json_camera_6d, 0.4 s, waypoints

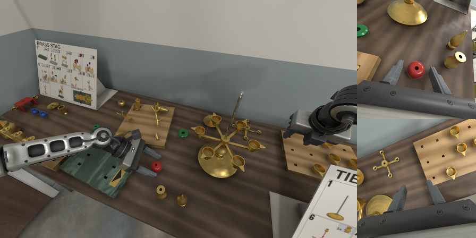R 377 61 467, 18 42 89, 88 33 -33, 48. L -86 169 540, 75 53 40, -12 70 -70, 62. Base. Head 8 45. Camera 527, 0 -71 -71
{"right": {"position": [0.377, 0.061, 0.467], "rotation": [0.435, -0.845, 0.311, 0.883, 0.333, -0.332], "gripper": 0.048}, "left": {"position": [-0.086, 0.169, 0.540], "rotation": [0.651, -0.474, -0.593, -0.123, 0.705, -0.699], "gripper": 0.062}, "base": [0.000, 0.000, 0.000], "head": [0.139, 0.787]}

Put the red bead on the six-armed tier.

{"right": {"position": [0.377, 0.061, 0.467], "rotation": [0.436, -0.844, 0.312, 0.883, 0.333, -0.332], "gripper": 0.048}, "left": {"position": [-0.083, 0.175, 0.544], "rotation": [0.652, -0.474, -0.593, -0.123, 0.705, -0.699], "gripper": 0.062}, "base": [0.000, 0.000, 0.000], "head": [0.140, 0.787]}
